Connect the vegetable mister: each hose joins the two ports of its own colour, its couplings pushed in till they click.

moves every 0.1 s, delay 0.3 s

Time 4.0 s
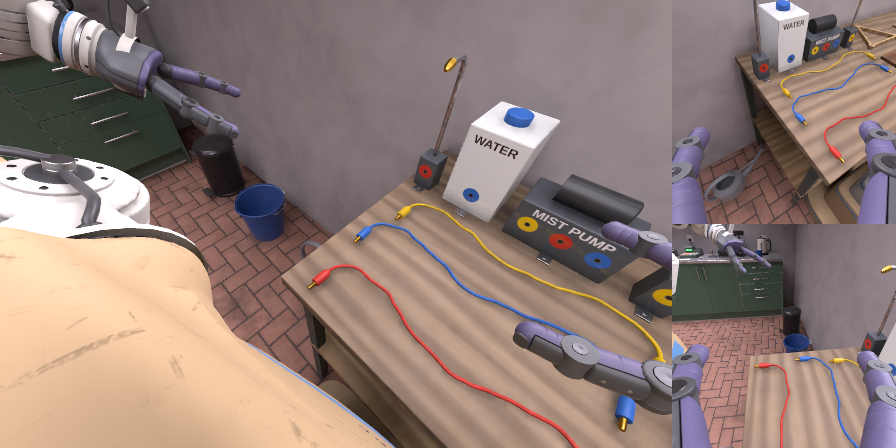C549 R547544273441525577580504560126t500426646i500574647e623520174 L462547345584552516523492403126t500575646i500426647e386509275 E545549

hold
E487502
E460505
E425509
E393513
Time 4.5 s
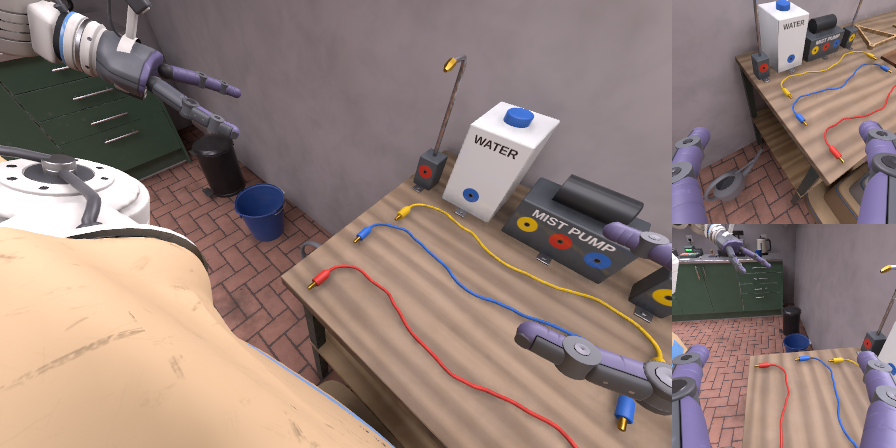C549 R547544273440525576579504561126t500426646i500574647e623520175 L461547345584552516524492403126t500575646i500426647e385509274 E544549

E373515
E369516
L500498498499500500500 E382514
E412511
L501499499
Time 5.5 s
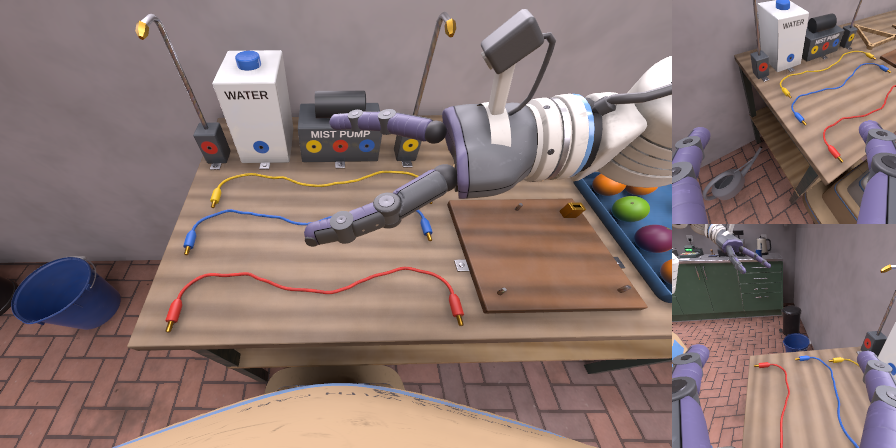C554 R500542294404525509510504599126t500426646i500574647e624518281 L389545281546553571587491451126t500575646i500426647e388507177 E498554

hold
R507503505498502497500t500509500i500491500 L506503506499499494500t500491500i500510500e489512503
R514508512495503493500t500512500i500488500 L512508515497498487500t500488500i500512500e477522509
R520512520492505489500t500511500i500489500 L519514524494498481500t500489500i500511500e469524519
R524515524490507486500t500508499i500490499 L522517529491498478500t500492500i500511500
R527518527488508484500t500506500i500489500 L525520534487499476500t500494500i500511500
R528519527487509483500t500505500i500489500 L526521535484501477500t500495500i500511500
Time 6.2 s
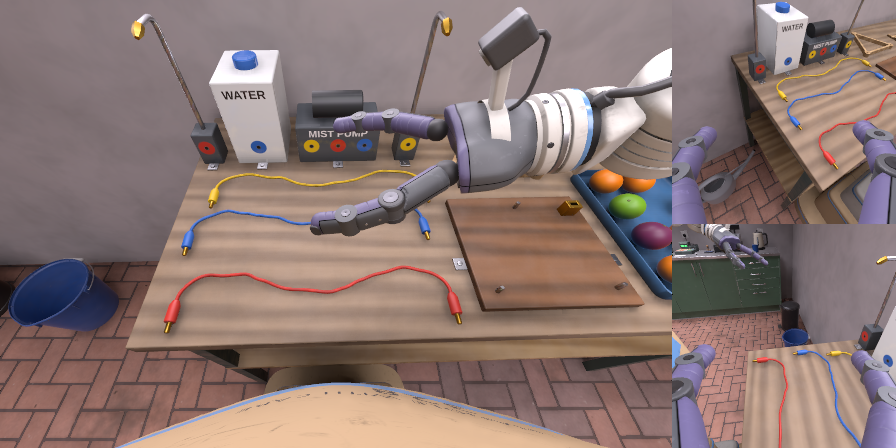C554 R504545297405531510513508599112t500436646i500564647e625517279 L392547285551549571586480453112t500565646i500436647e380514181 E498554

R528519527487510482500t500506500i500488500e493482500 L526522536481503481500t500494500i500511500
R528520527487511482500t500507500i500489500e489481503 L526521535479504485500t500493500i500511500
R528520527487512482500t500508500i500489500e485481506 L526521536477506489500t500492500i500511500
R528521527487513482500t500508500i500488500 L527522536476507494500t500492500i500511500
R525519526488513483500t500508500i500489500 L524521535477507499500t500492500i500511500
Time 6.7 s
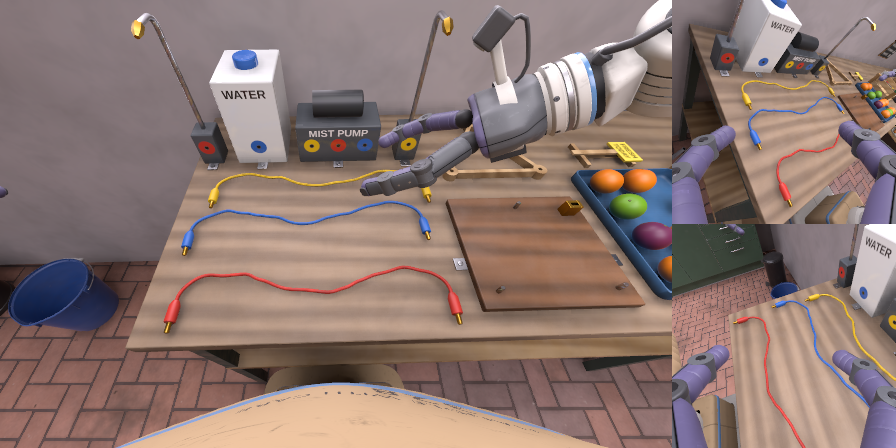C554 R518555311420559513532523592086t500446646i500548647e624510277 L405558303570544557569438463086t500555646i500452647e363522206 E498554

R523518524489513485500t500508500i500495500 L523519531478506502500t500492500i500505500e507546594
R522518522490513485500t500508500i500496500 L525518527479507506500t500492500i500505500e519521592
R522518520491513486500t500511500 L526517526480508512500t500490500e530491584
R521519520491514486500t500505499i500489498 L525518525482507516500t500495499i500511498e535471572
R522521522490516485500t500519495i500469489 L524519526483506521500t500481495i500531490e543456567
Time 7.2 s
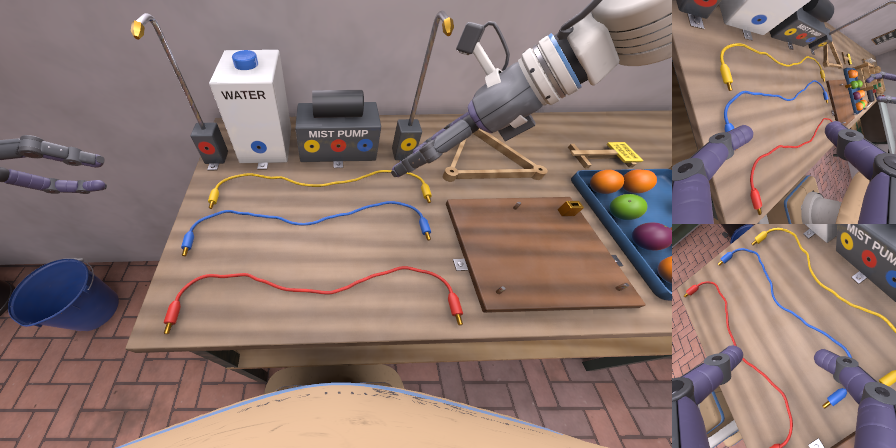C554 R531567325444582513559529576060t500458646i500534647e615503282 L417570320578556528561422485060t500542646i500465647e362541250 E498554

R522523523490518485500t500508499i500491498 L521520527486504525500t500492499i500509498e554454561
R521523523491520485500t500499501i500510502 L519520525489502527500t500501501i500490502e561460553
R520525522491521485500 L518521522492501529500e565468545
R518525520492521486500 L516521519497499530500e560476533
R516525518493521487500 L515521516500498529500e555483524
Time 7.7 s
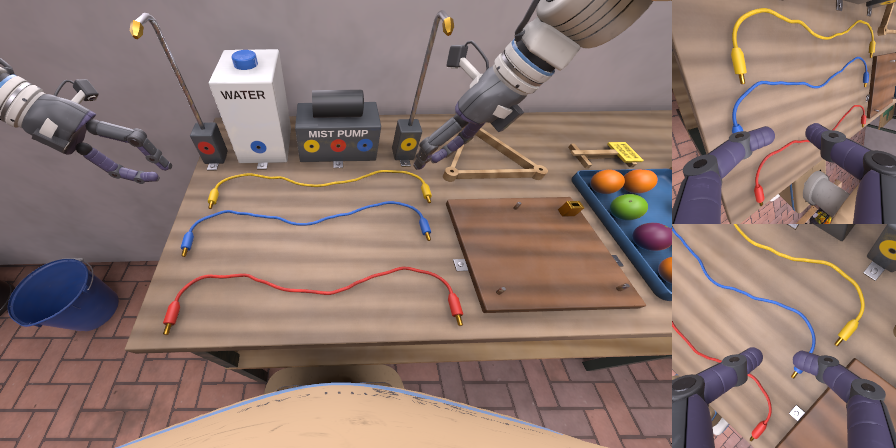C555 R542578336469595509583522551024t500475644i500515642e600501290 L428581333557582499582443499024t500525644i500485643e385523282 E498554

R512525515495521488500 L513520511503498526500e548489518
R509523512496519489500 L510517508504498522500e539493512
R505520507498514492500 L506515504504498516500e529498509
R503515503499509495500 L503512502503498510500e519502506
R501508501 L502507499
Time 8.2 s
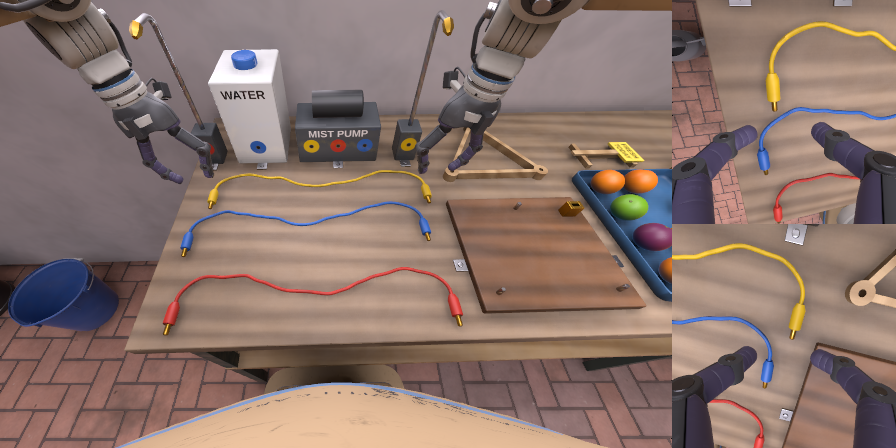C555 R551592346494600502599506514047t500468646i500531646e581507299 L434593342512599497599488503047t500532646i500468647e410514293 E498554

hold
R500499498
hold
hold
hold
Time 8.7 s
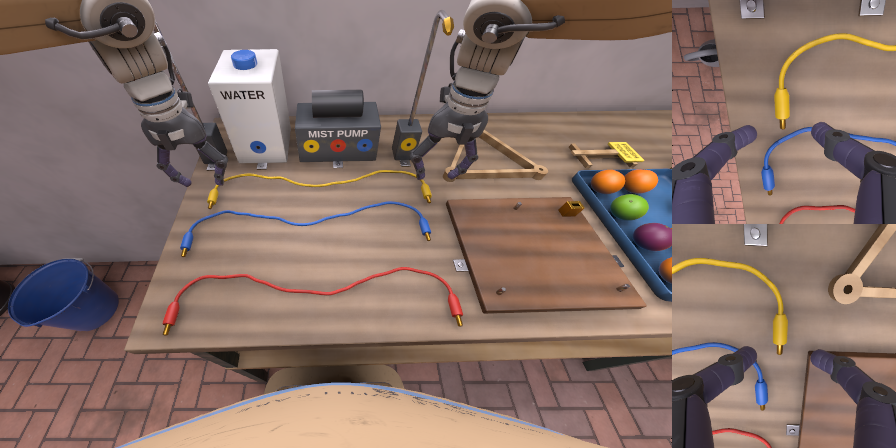C555 R552597348500600500600500503047t500468646i500531646e577510300 L434597343500600500600500505047t500532646i500468647e413514294 E498554

L500498497
R500498497
hold
hold
hold
R500508500t500505500i500496500 L499508500t500495500i500505500
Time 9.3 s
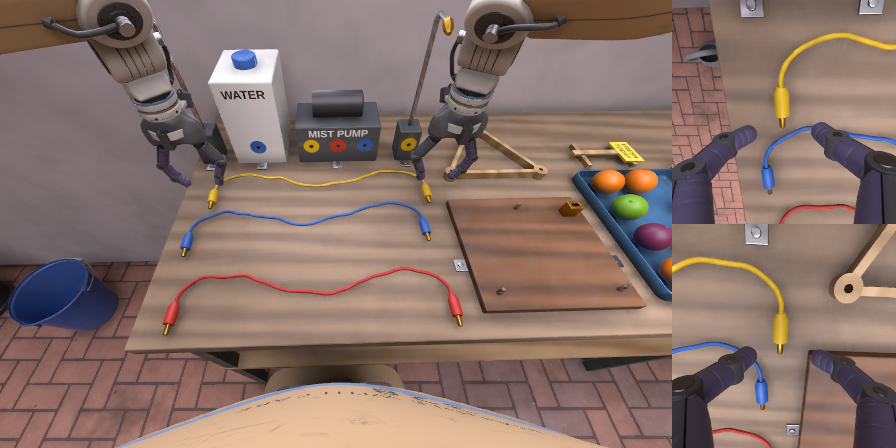C555 R552597348500600500600500503047t500468646i500531646e578510300 L434597343500600500600500505047t500532646i500468647e413513294 E498554

R498517502 L498518502500501501500
R498524504t500505500i500496500e492525509 L498525504t500495500i500505500
R498523504t500505500i500496500 L498524504500501500500t500495500i500505500
R499519502500500501500t500505500i500496500 L499519503t500495500i500505500
R499513501t500505500i500496500 L500513502501501500500t500495500i500505500
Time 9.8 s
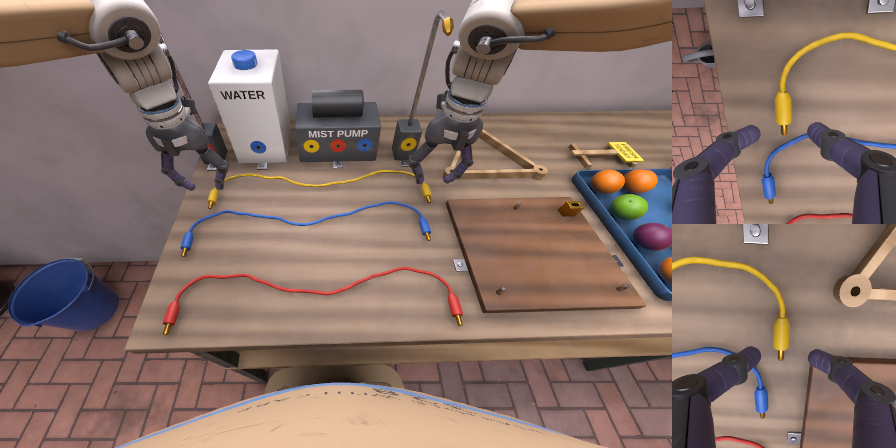C555 R552603349500600500600500503039t500473646i500528646e577515302 L434603344499600500600501504038t500528646i500473647e414517296 E498554

R500507500t500505500i500496500 L500507500t500495500i500505500
R500503500t500504500i500496500 L500504499t500495500i500505500
Rt500504500i500496500 Lt500495500i500505500
Rt500504500i500496500 Lt500495500i500505500
R501499498t500504500i500496500 Lt500495500i500505500
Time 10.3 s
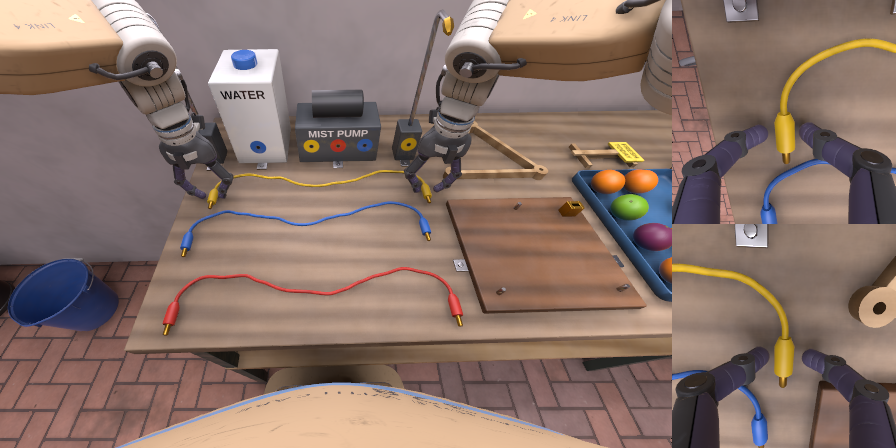C555 R551610351500600500600500503026t500480646i500522646e575520304 L433610346499600500600501503023t500520646i500480647e415522297 E498554

Rt500504500i500496500 Lt500495500i500505500
Rt500504500i500496500 Lt500493497i500510496
Rt500504500i500496500 Lt500478488i500533482
Rt500507497i500490496 Lt500465476i500548462
Rt500522488i500468482 L500498498t500462472i500552455
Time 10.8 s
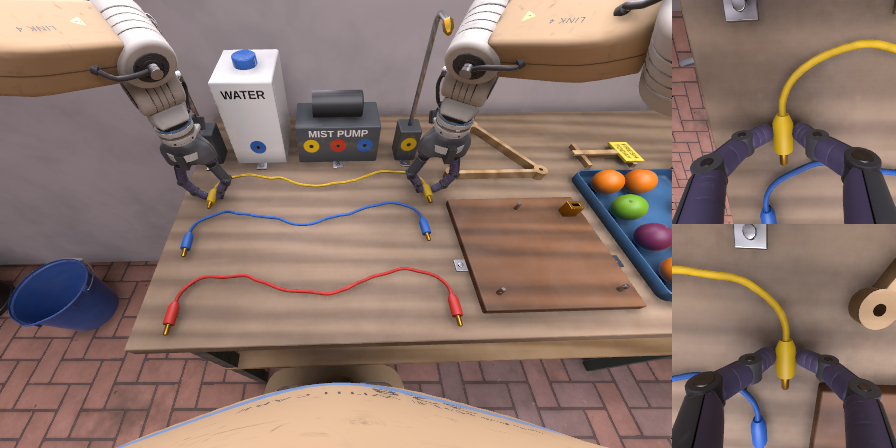C555 R551610351500600500600500503015t500486646i500517646e575520304 L434610346499600500600501503014t500515646i500484647e415522297 E498554

R501496497t500534476i500452463 L500495497t500463473
R500491495t500537473i500449457 L500491496t500464474
R500483493 L500484493
R501477491t500535475 L501477491t500464475
R501475490 L501475490
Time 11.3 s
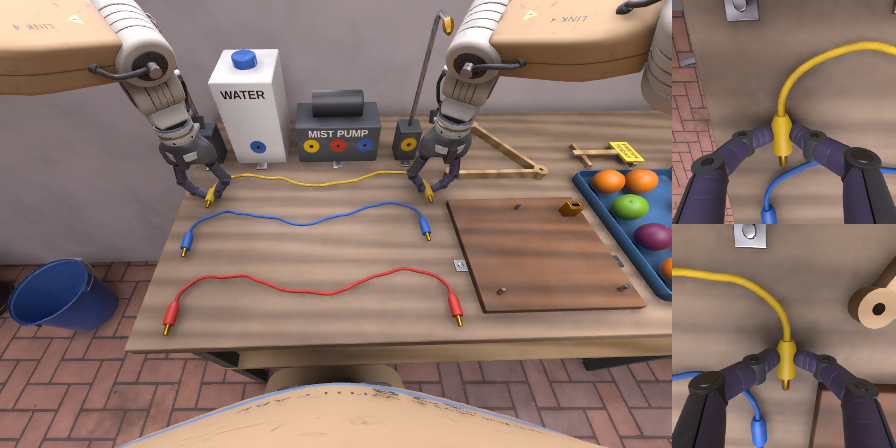C555 R551609350500600500600500503009t500490644i500515645e576519303 L433609345499600500600501503010t500512644i500485646e415521296 E498554

R501477490 L500477490
R500485494 L500485493
hold
hold
hold
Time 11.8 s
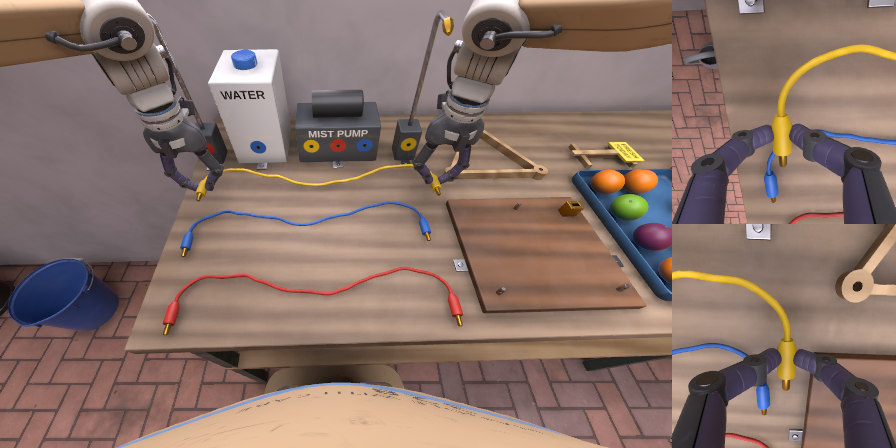C555 R551598347500600500600500503009t500490644i500515645e579512301 L434599342499600501600501503010t500512644i500485646e411514294 E498554

hold
hold
R500507498499500500500
R500515498497499500500
R500520499496499500500
R501520500496500499500
